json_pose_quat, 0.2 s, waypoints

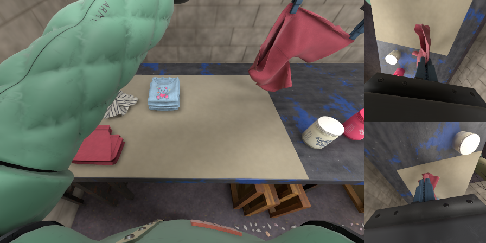R 816 -707 1219, 1 26 -97, -100 1 0, 3. L 821 -415 1312, 0 0 -100, 100 -1 0, 3. Base. Head 0 52. Camera 140 -10 1521, 61 0 -79, 0 -100 -1
{"right": {"position": [0.816, -0.707, 1.219], "rotation": [0.094, -0.699, 0.703, 0.091], "gripper": 0.003}, "left": {"position": [0.821, -0.415, 1.312], "rotation": [0.001, -0.711, -0.703, 0.001], "gripper": 0.003}, "base": [0.000, 0.000, 0.000], "head": [-0.001, 0.899]}

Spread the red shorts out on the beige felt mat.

{"right": {"position": [0.815, -0.708, 1.198], "rotation": [0.086, -0.699, 0.705, 0.084], "gripper": 0.005}, "left": {"position": [0.818, -0.414, 1.293], "rotation": [-0.005, -0.710, -0.704, 0.003], "gripper": 0.006}}
